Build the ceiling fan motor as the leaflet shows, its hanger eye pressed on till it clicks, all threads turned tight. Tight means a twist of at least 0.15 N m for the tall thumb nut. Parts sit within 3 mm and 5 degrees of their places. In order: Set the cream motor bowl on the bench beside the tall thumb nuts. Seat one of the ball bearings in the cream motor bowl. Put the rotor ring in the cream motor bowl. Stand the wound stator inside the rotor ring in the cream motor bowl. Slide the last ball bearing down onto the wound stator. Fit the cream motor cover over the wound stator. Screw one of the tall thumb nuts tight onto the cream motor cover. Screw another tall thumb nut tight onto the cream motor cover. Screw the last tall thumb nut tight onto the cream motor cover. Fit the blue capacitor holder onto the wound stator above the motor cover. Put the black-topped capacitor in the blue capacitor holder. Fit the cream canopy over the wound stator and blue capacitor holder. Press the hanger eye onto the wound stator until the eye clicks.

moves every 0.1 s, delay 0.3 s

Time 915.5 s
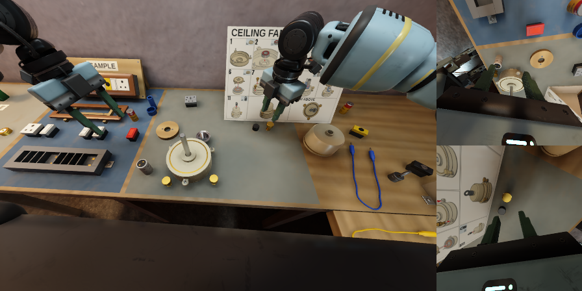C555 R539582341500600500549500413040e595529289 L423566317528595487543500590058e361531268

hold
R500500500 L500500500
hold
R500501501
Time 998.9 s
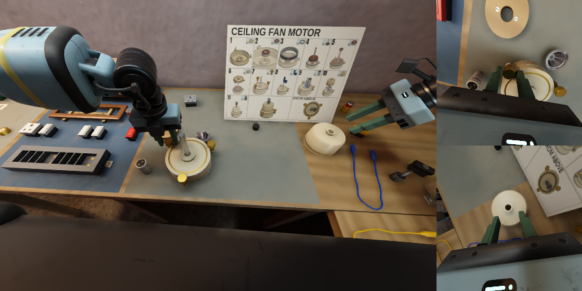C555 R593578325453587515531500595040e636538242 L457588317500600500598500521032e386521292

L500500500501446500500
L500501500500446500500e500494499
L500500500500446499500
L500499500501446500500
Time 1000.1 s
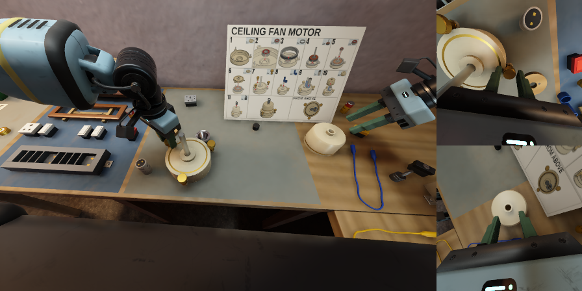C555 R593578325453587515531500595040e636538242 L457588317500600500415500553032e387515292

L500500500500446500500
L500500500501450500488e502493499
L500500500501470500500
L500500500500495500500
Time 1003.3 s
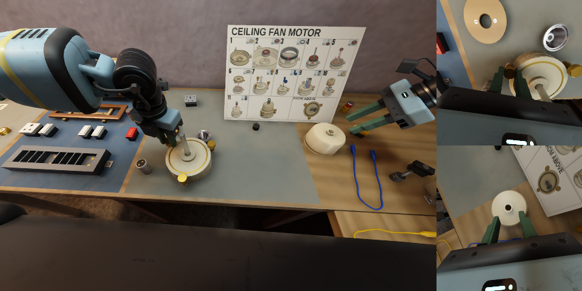C555 R594578325453587515531500595040e636538242 L457588317500600500595500467023e386522292

L501500500500500500509
hold
hold
hold
hold
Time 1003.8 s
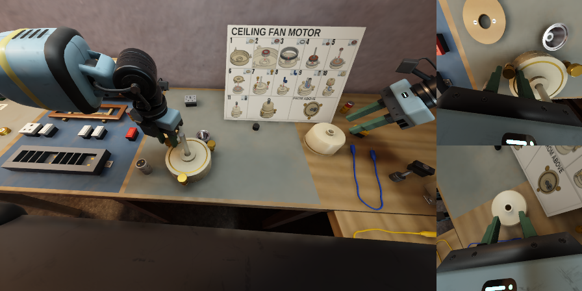C555 R593578325453587515531500595040e636538242 L457588317500600500594500467032e386522292

L499491501
L498484502500498500500
L494482508500492500500
L490486514500486500500
L488489518500483500500
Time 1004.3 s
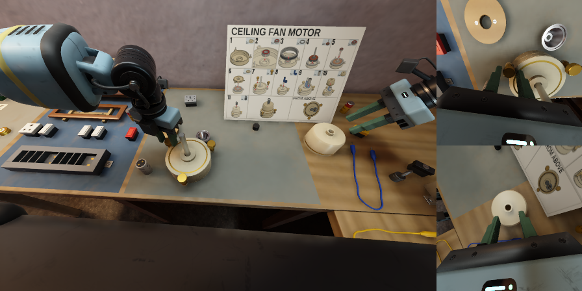C555 R593578325453587515531500595040e636538242 L457585318500600500594500467032e386521292

L487493518500482500500
L487496518500481500500e499496498
L486498520500480500508
L483498524500476500500
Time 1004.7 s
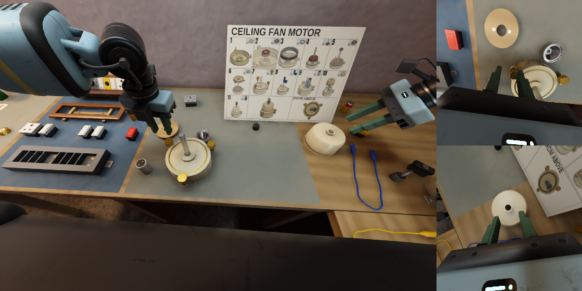C555 R593578325453587515531500595040e636538242 L453580324500600500599500487032e384519291

L480499528500471500500
L478500531501469501500
L477500533501468501500
L477500533501467500500e505498503
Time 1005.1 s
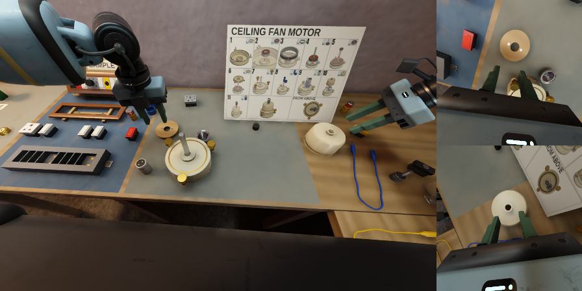C555 R593578325453587515531500595040e636538242 L446578333500600500598500520040e383518290

L477501532500467500500
L477500532501467500500
L477501533501467500500
L477501533501467500500
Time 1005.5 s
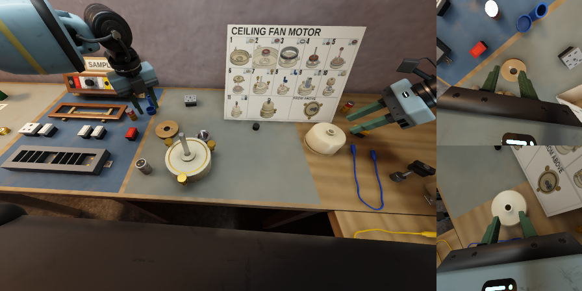C555 R593577325453587515531500595040e636537242 L437578347500600500577500564040e384518291

L477501532500468501500
L478500531501469501500
L479500529501471501500
L484500522501477500500
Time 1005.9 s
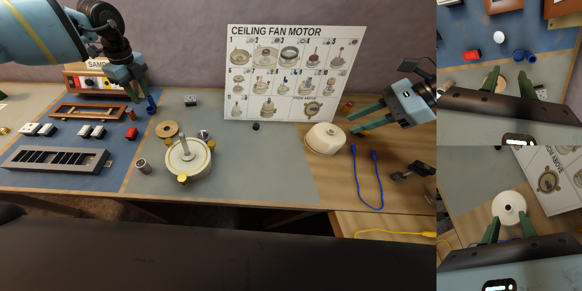C555 R593577324453587515531500595040e636537242 L427578361500600500537500593040e389520294

L490500515501485500500
L495500508501492500500
hold
hold
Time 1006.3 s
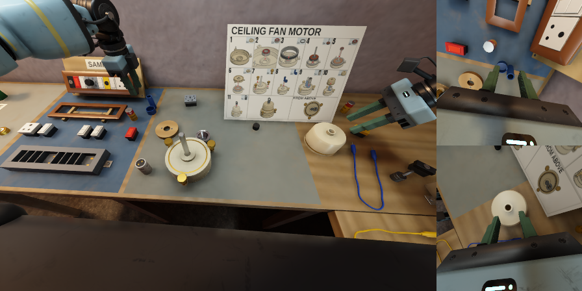C555 R593577324453587515531500595040e636537242 L419578372500600500500500600040e396522298

L500500500
L501501500
L507504500
L515508501
L521512502
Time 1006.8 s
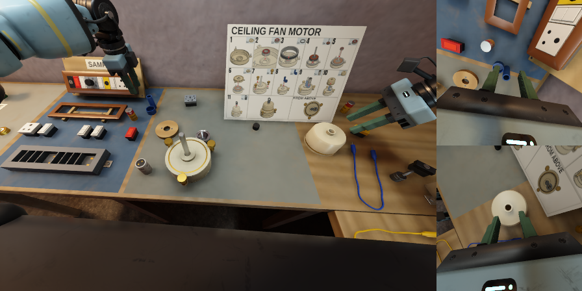C555 R593577324453587515531500595040e636537242 L419578373500600500495500600040e398523299

L522516501e512504507
L514521500e508506505
L505522500
L500518500
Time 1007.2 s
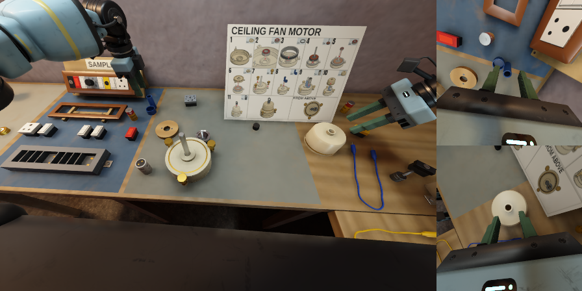C555 R593577324453587515531500595040e636537242 L424581374500600500495500600040e400524300

L500513500
L500506500
hold
hold
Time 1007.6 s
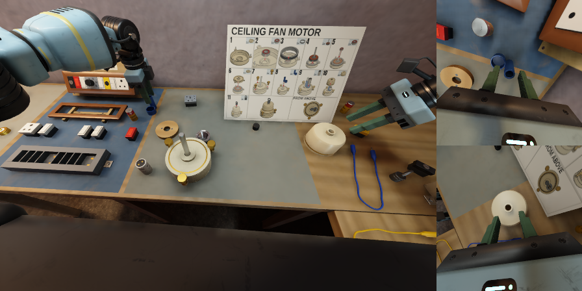C555 R594577325453587515531500595040e636538242 L428590374500600500495500600040e402527302

L500500500500500500460
hold
hold
hold
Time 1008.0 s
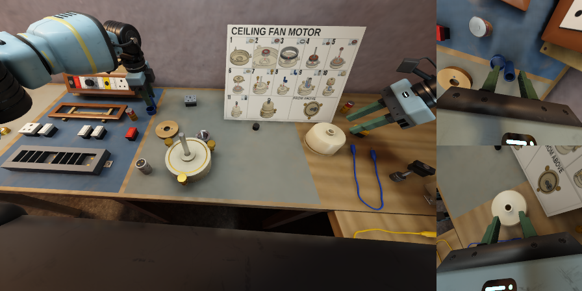C555 R593578325453587515531500595040e636538242 L428592374500600500495500600040e402528302

hold
hold
L500491500
L500481500
L500468500
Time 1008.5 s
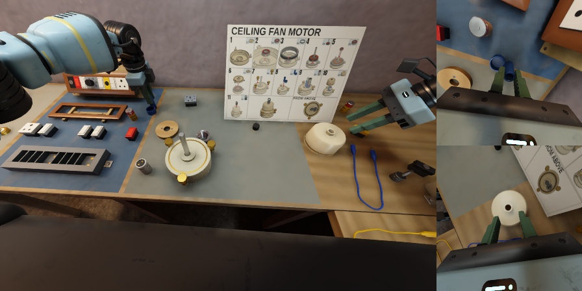C555 R593578325453587515531500595040e636538242 L428592374500600500495500600021e402528302

L501461498499499500500
L507460490500494500500
L514466479500488500500
L518473472500483500500
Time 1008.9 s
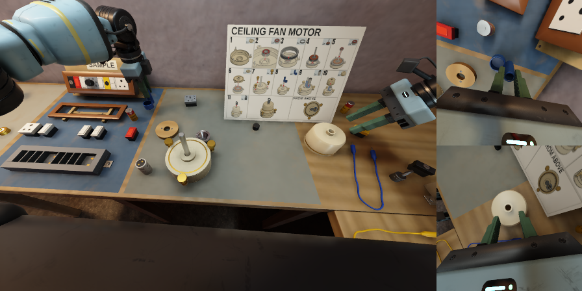C555 R593577325453587515531500595040e636538242 L428582374500600500495500600021e402525301

L520479469500481500500e486480488
L521483467500481500500e488481489
L522485466500480499500e488483488
L522486465500479499500
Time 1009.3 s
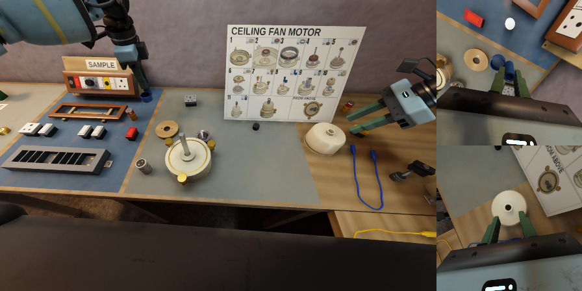C555 R594577325453587515531500595040e636538242 L434568364500600500476500597021e398516298

L522486466500479500500
L522486466500480500500
L522486466499480499500
L522486466499480499500
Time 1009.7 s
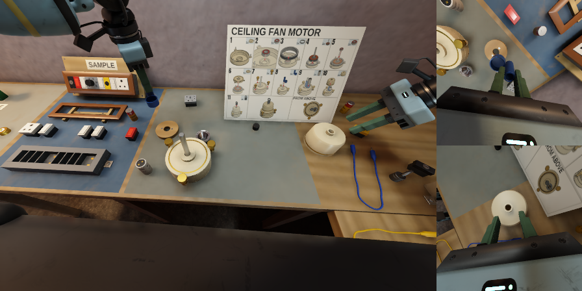C555 R594578325453587515531500595040e636538242 L443562349500600501449499586021e392509292

L522486466500479500500
L522487466500479500500e501490495
L523487466500480499500e502493497
L523487466500480499500e503497500
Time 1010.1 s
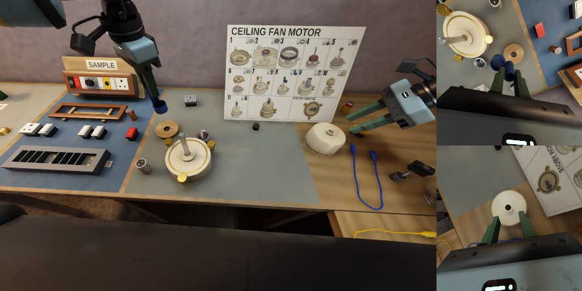C555 R594578325453587515531500595040e636538242 L452556335500600500426500568021e391503289

L522487466500479500500e505496501
L522489466499479500500e507498503
L522490466499480499500e509495502
L522494466499480499500e510494502
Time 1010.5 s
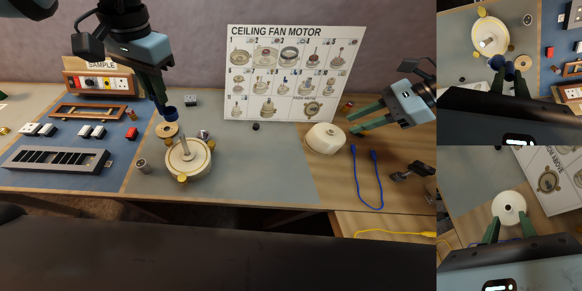C555 R593577325453587515531500595040e636538242 L462550320500600501409500542021e392499287

L521499469500481500500e511497505
L515506477500487500500e508502506
L508510488500493500500
L503508495
